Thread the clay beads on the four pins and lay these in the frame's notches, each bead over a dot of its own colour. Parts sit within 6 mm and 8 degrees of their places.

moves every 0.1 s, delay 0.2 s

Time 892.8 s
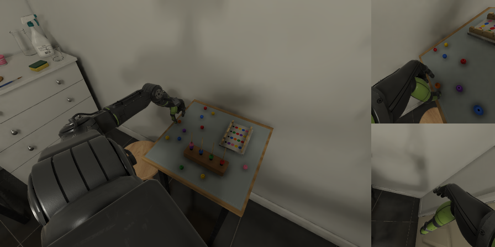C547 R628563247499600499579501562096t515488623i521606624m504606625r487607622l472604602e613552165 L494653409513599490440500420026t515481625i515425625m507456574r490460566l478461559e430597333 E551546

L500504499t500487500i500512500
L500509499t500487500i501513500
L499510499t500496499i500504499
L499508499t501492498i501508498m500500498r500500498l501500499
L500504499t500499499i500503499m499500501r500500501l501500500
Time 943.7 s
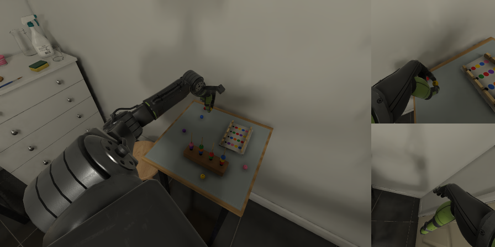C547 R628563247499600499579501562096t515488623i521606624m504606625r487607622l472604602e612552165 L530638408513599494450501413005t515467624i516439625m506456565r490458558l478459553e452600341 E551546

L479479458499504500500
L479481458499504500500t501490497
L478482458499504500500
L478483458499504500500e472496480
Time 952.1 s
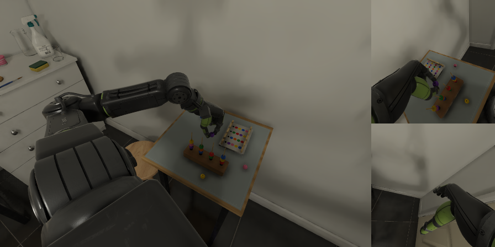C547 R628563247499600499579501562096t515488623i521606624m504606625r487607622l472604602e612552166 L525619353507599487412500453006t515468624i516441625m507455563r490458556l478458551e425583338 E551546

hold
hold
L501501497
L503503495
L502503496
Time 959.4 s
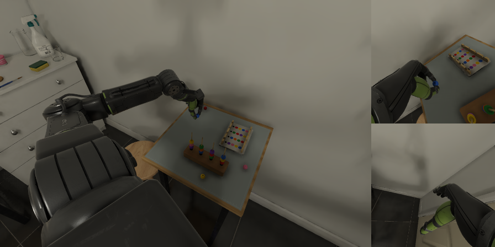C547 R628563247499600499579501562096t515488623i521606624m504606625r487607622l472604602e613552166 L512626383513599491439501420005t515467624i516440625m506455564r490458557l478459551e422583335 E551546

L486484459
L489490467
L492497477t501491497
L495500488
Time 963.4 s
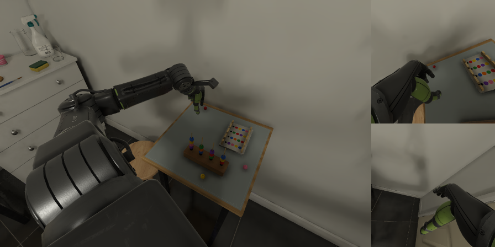C547 R628563247500600499579501562096t515488623i521606624m504606625r487607622l472604602e613552166 L517626398515599494468499405026t515481624i515425626m506456574r490461565l479461559e432584342 E551546

L515525543501486500500
L514528541501486500500
L513530538501487500500
L512532535501488500500
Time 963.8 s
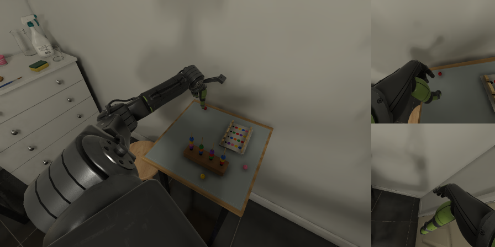C547 R628563247500600499579501562096t515488623i521606624m504606625r487607622l472604602e612552165 L524636418516599497488499401026t515481624i515425626m506456574r490460566l478461560e451595344 E551546

L510531526501492500500
L507527515502495500500
L503518506
hold
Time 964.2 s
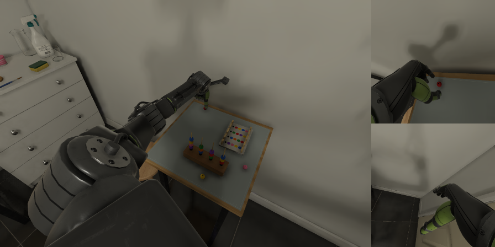C547 R628563247499600499579501562096t515488623i521606624m504606625r487607622l472604602e612552165 L528650432516599499503499400026t515481624i515425626m506456574r490460566l478461560e472597346 E551546

hold
hold
hold
hold
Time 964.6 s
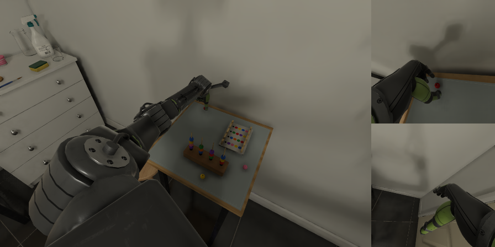C547 R628563247500600499579501562096t515488623i521606624m504606625r487607622l472604602e612552165 L529653433516599501505500400026t515481624i515425626m506456574r490460566l478461560e477597346 E551546

hold
L501499498
hold
hold
hold
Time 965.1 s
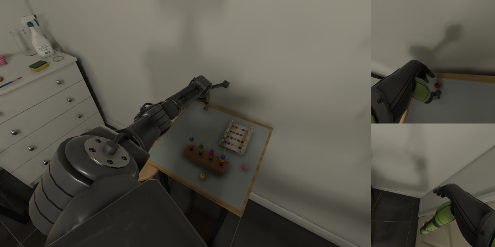C547 R628563247499600499579501562096t515488623i521606624m504606625r487607622l472604602e612552165 L529653433516599501505500400026t515481624i515425626m506456574r490460566l478461560e477597345 E551546

L498504500t500492500i500509500
L497509501t500488500i500513500
L497510500t500488500i500513500
L498508499t500496500i500507500
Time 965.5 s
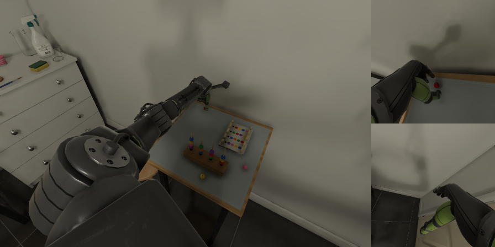C547 R628563247499600499579501562096t515488623i521606624m504606625r487607622l472604602e612552165 L529655433516599501505500400019t515477624i515430626m506456574r490460566l478461560e478597345 E551546

L499504499t500497500
Lt500499499i501504499
Lt500495498i501508497m500500498r500500499l501500499
Lt501490497i502512496m500500497r500500497l501500497
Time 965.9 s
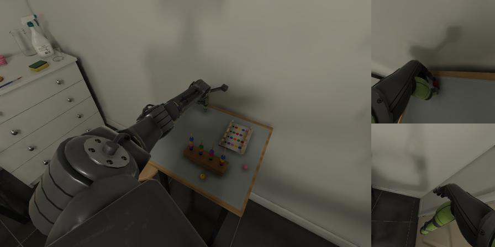C547 R628563247499600499579501562096t515488623i521606624m504606625r487607622l472604602e612552165 L528658433516599501505500400007t515470625i515439626m506456574r490460566l478461560e479598345 E551546

Lm500500497
Lt501491498i501507498m500500497r500500497l501500497
Lt500494499i500503499m500500497r500500497l501500497
Lt500495499i500502499m500500497
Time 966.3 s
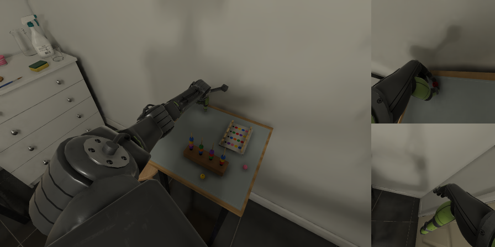C547 R628563247499600499579501562096t515488623i521606624m504606625r487607622l472604602e612552165 L528658433516599501505500400006t515469624i516442625m506456572r490460564l479461557e479598345 E551546

L499498499t501496499m500500497r500499498l500499498
L499489499m500500497
L499479497i501504499
L498472488500504500500
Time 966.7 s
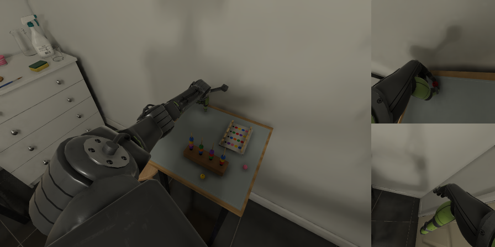C547 R628563247499600499579501562096t515488623i521606624m504606625r487607622l472604602e612552165 L528658433516599501505500400006t515469624i516441625m507456568r490460560l479460554e478598345 E551546

L496470477500509500500
L494472469500514500500r500499499l500499500e457500498
L494475464499517500500t500494499i500506499e456495498
L495478462499519500500t500493498i500507498m500500499r500499498l500499499
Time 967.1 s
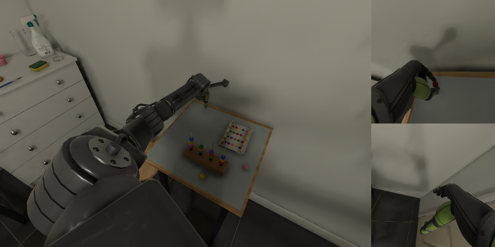C547 R628563247499600499579501562096t515488623i521606624m504606625r487607622l472604602e612552165 L527648428516599500499501400006t516469624i516441625m507456566r490459560l479460554e468599345 E551546

L495481462499519500500t501492498i501508498m500499498l500499498
L495483463499519500500t501491497i501509497m500499498r499499498
L495484464499519500500t501490497i502510497m500499498r499499498
L495485465499519500500l500500499
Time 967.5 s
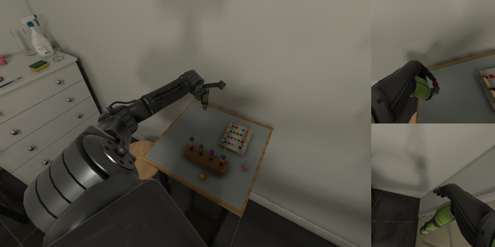C547 R628563247499600499579501562096t515488623i521606624m504606625r487607622l472604602e612552165 L525638413515599497473501404006t515469624i516441625m507456565r490458558l479459553e450596344 E551546

L495485465499519500500
L494486465499519500500m500500499
L494486465500519499500
L495487464500519499500
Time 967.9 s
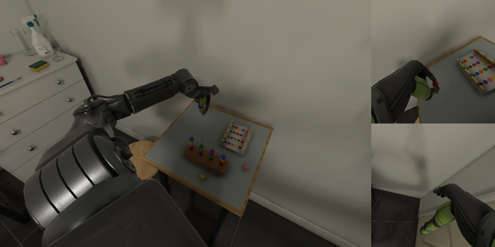C547 R628563247499600499579501562096t515488623i521606624m504606625r487607622l472604602e612552165 L523632397512599492447500415006t515468624i516441625m507455563r490457557l478458551e437588342 E551546

L495487463499519500500
L494487462499518500500e482470497
L495487460499518499500e484487492
L495487458499518500500e487506488
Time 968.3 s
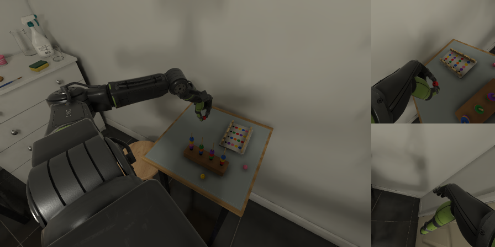C547 R628563247499600499579501562096t515488623i521606624m504606625r487607622l472604602e613552166 L520626380509599489423500436006t515468624i516441625m507455563r490457556l478458551e425573341 E551546

L493488459499517500500e489515486
L494491465500512500500
L495494474500507500500
L497496486t502493498i501508497r500499499
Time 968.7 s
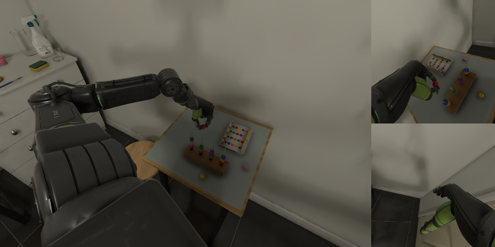C547 R628563247499600499579501562096t515488623i521606624m504606625r487607622l472604602e613552166 L517622363507599486409500458006t515468624i516441625m507455563r490457556l478458551e419578335 E551546

Lt501496499i500505498m500500501
Lt501497500i500503499m500501502r500500501l501500501
Lm500501503r500501502l501501502
Lr500501503
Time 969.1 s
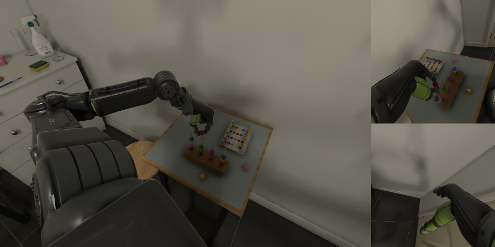C547 R628563247499600499579501562096t515488623i521606624m504606625r487607622l472604602e613552166 L516621358506599486408500461006t516469624i516441625m507455563r490457556l478458551e419579334 E551546

Lt500495499i500505499m500500502
L501499497
L502501495t500496499m500500502l500500501
L502502495r500501501
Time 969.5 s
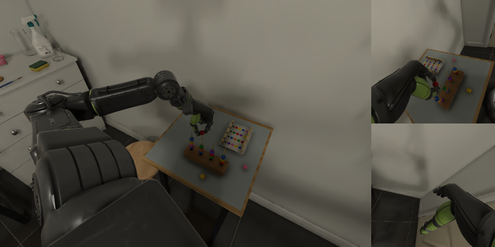C547 R628563247499600499579501562096t515488623i521606624m504606625r487607622l472604602e613552166 L516621358506599486408500461006t516469624i516440625m507456566r490458559l479459553e419579334 E551546

L501503497i501504499l500500501
L500503498
L500503499t500497499i500503499m500500501r500500501l501501501
L499504499t500498499
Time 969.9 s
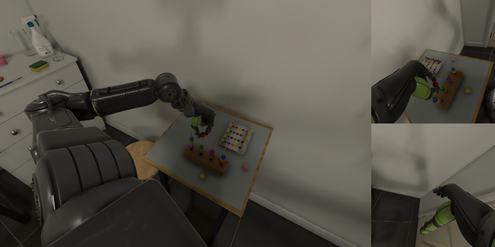C547 R628563247499600499579501562096t515488623i521606624m504606625r487607622l472604602e613552166 L517622356506599486408500461006t516469624i516441626m507456567r490459560l478459554e419579334 E551546

L499505499i500502499m500501502r500500502l501501502
L499510499t500496499i500503499
L500517499t501495499i501504499
L500521499m500500499r500500499l500499499
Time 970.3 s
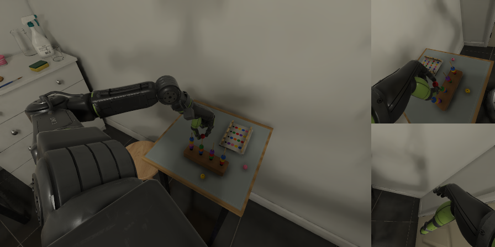C547 R628563247499600499579501562096t515488623i521606624m504606625r487607622l472604602e613552166 L517624356506599486408500461007t516470624i516441625m507456569r490459561l479460555e419580334 E551546

L500521499t501495499i501505499
L499515499t500495499m500499498r500500498
L499506499l500500499
hold
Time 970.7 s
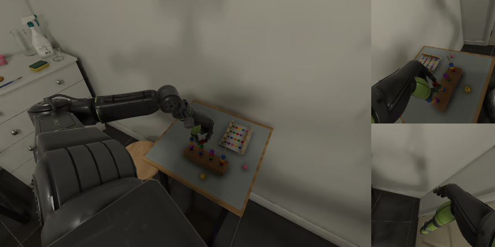C547 R628563247499600499579501562096t515488623i521606624m504606625r487607622l472604602e613552166 L517633356506599486408500461006t516469624i516441626m507457569r490459561l479460555e419582333 E551546

hold
hold
hold
hold
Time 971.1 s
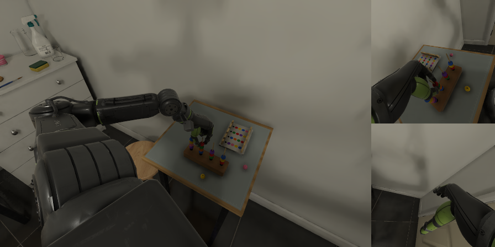C547 R628563247499600499579501562096t515488623i521606624m504606625r487607622l472604602e613552166 L517635356506599486408500461006t516469624i516441626m507456568r490459560l478460554e419583333 E551546

hold
hold
Lt500497499i500504499m500500501r500500501
Ll501500501
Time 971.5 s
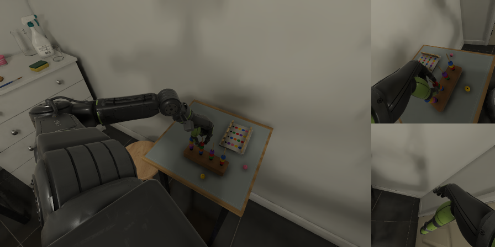C547 R628563247499600499579501562096t515488623i521606624m504606625r487607622l472604602e613552166 L517635356506599486408500461006t516469624i516441626m507456568r490459560l478460554e419583333 E551546

hold
Li500503499
L499498499t500498500i500501500
L499497499t500501500i500499500l500500499
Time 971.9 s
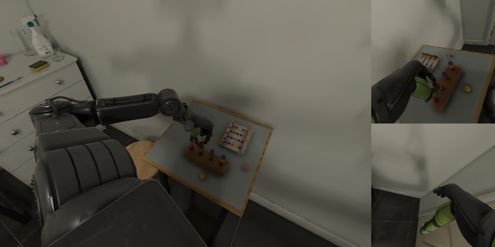C547 R628563247499600499579501562096t515488623i521606624m504606625r487607622l472604602e613552166 L517635356506599486408500461007t516470624i516441626m507456568r490459561l479460555e419582333 E551546

L499492499t500503500i500497500
L500483499t500505500i499496500
L500476497t500512500i499486500m500500502r500500501l500500502
L499472495500499500500t500509500i500487500r500500502l500501502
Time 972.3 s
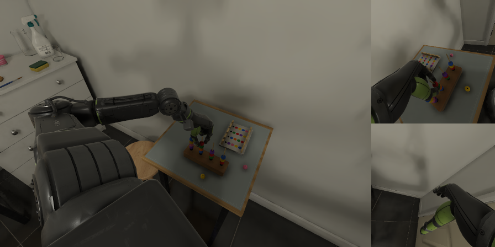C547 R628563247499600499579501562096t515488623i521606624m504606625r487607622l472604602e613552166 L517632356506599486408500461010t515472624i516439626m507456568r490459561l479460555e419581333 E551546

L499475491500495500500m499500502r500501503l501501503
L499481488500490500500m499500502r500501503
L499488484500486500500m500501504r500500502l500500502
L500492481500483500500r500500502
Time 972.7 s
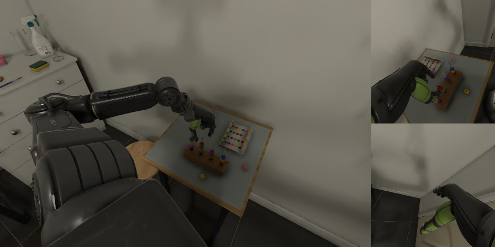C547 R628563247499600499579501562096t515488623i521606624m504606625r487607622l472604602e613552166 L517623355506599486409500458025t515481624i515426626m507456570r490459563l478461557e418580333 E551546

L500496480500482500500m500500502l500500502e500502499
L500500480500483500500e501501501
L499505482500483500500e504504501
L500508485499483500500
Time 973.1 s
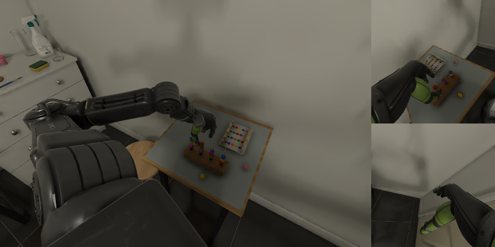C547 R628563247499600499579501562096t515488623i521606624m504606625r487607622l472604602e613552166 L517619347510599488422500438026t515482624i515425626m506457574r490460566l478461559e418583331 E551546

L500507490499488500500
L500503496500495500500
L499500499
hold
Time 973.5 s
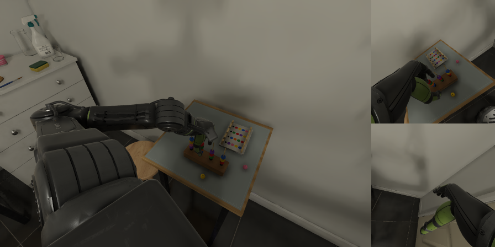C547 R628563247499600499579501562096t515488623i521606624m504606625r487607622l472604602e613552166 L517622341512599490439500421026t515482624i515425626m506456574r490460566l479461560e420585332 E551546

hold
hold
L499507499500499500500t500495500i500506499
L499515499500498500500
L499518498500494500500t500495500
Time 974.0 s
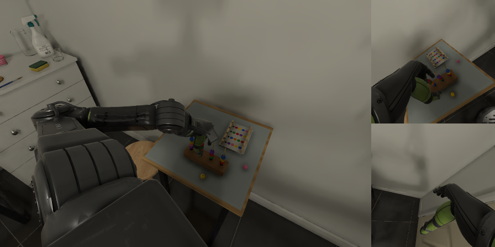C547 R628563247499600499579501562096t515488623i521606624m504606625r487607622l472604602e613552166 L517624341512599490439500421025t515481624i515426626m506456574r490460566l479461560e420586332 E551546

L499516497500489500500t500499500
L500516496500485500500t500495499i500505499m500500498r500500498l500500498
L500516495500483500500t500499500i499500500m500501500r499500500l500500499
L499515493501483500500t500495499i500504499m500500499r500500499
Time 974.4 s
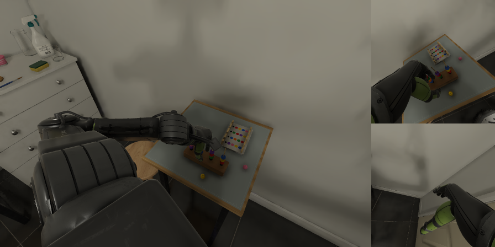C547 R628563247499600499579501562096t515488623i521606624m504606625r487607622l472604602e613552166 L517631341513599492449500414018t516476624i516431625m506456574r490460566l479461560e421591330 E551546

L499514491501483500500t499500500i500499500m500500501r500500501
L499514490500483500500t500495499i501504499m500500499r500500499e517527486
L499514490500483501500t500500501i500499501m500500501r500500501
L499513490500483501500t500496500i500503500m500500499r500500499l501500499
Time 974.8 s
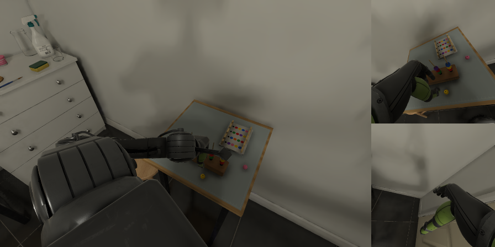C547 R628563247499600499579501562096t515488623i521606624m504606625r487607622l472604602e613552166 L517638338515599496473500404013t515473624i516433624m506457573r490460565l478461559e427605324 E551546

L500514491500483500500t500504501i499497501m500500501r500500501l501500501
L499516492500483500500
L499517494500485500500l500500501
L499517496500489500500
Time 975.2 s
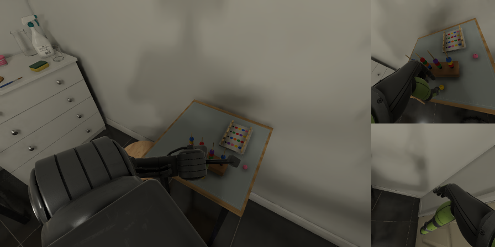C547 R628563247499600499579501562096t515488623i521606624m504606625r487607622l472604602e612552166 L517645334516599500502500400014t515473624i515432625m506457574r490460566l479461559e436618314 E551546

L499515498501494500500
L499509499
L499503500500499500500
hold
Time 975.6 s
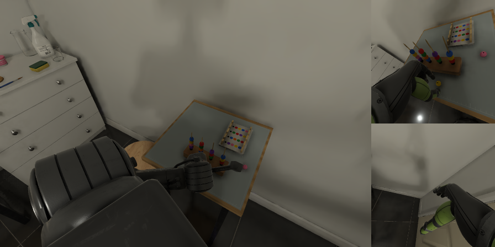C547 R628563247499600499579501562096t515488623i521606624m504606625r487607622l472604602e612552166 L517652333515599502513500401016t515475624i515431625m506457574r490460566l479461560e438622310 E551546

hold
hold
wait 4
L499504503
L500508506500501500500e497497504
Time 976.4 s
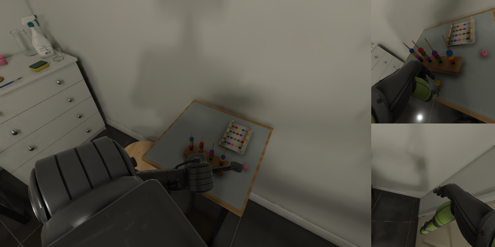C547 R628563247499600499579501562096t515488623i521606624m504606625r487607622l472604602e612552166 L517652333515599502514500401016t515475624i515431625m506457574r490460566l479461560e438622309 E551546

L500511505e497497503
L500512503e498499500
L499510501
L499506500
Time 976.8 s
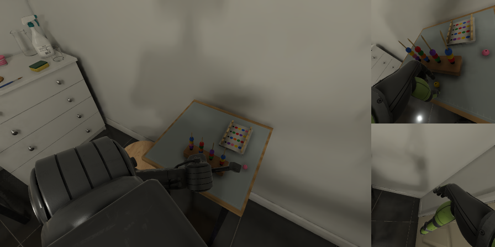C547 R628563247499600499579501562096t515488623i521606624m504606625r487607622l472604602e612552166 L517656335515599502513500401016t515475624i515431625m506457574r490460566l479461560e437621310 E551546

hold
L499500499
hold
hold
L499500500t500494500i500504500
